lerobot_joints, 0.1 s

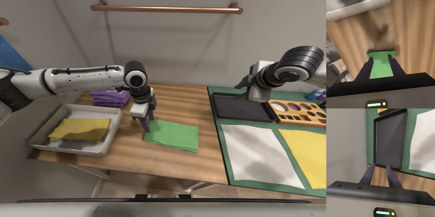R joints 92 69 -91 119 60 -77 -22, 529 -342 939, 55 -14 -82, -80 20 -57, 44. L joints 85 27 -92 103 87 -84 -25, 421 63 843, -2 -7 -100, 98 -19 -1, 56. Torso joints 316. Base. Head 0 50. Camera 147 0 1281, 64 0 -77, 0 -100 0
{"right_j1.pos": 92.5, "right_j2.pos": 69.0, "right_j3.pos": -90.5, "right_j4.pos": 119.2, "right_j5.pos": 59.8, "right_j6.pos": -76.9, "right_j7.pos": -22.1, "right_grip.pos": 34, "left_j1.pos": 85.5, "left_j2.pos": 27.3, "left_j3.pos": -91.7, "left_j4.pos": 103.1, "left_j5.pos": 87.2, "left_j6.pos": -83.9, "left_j7.pos": -25.4, "left_grip.pos": 44, "t1.pos": 316.0, "forward.pos": 0.0, "left.pos": 0.0, "turn_left.pos": 0.0, "pan.pos": 0.1, "tilt.pos": 50.0}

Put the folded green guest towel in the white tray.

{"right_j1.pos": 92.4, "right_j2.pos": 68.5, "right_j3.pos": -90.5, "right_j4.pos": 118.9, "right_j5.pos": 59.9, "right_j6.pos": -76.7, "right_j7.pos": -22.4, "right_grip.pos": 34, "left_j1.pos": 85.4, "left_j2.pos": 25.5, "left_j3.pos": -91.6, "left_j4.pos": 101.7, "left_j5.pos": 87.3, "left_j6.pos": -84.1, "left_j7.pos": -26.4, "left_grip.pos": 44, "t1.pos": 316.0, "forward.pos": 0.0, "left.pos": 0.0, "turn_left.pos": 1.5, "pan.pos": 0.1, "tilt.pos": 49.9}
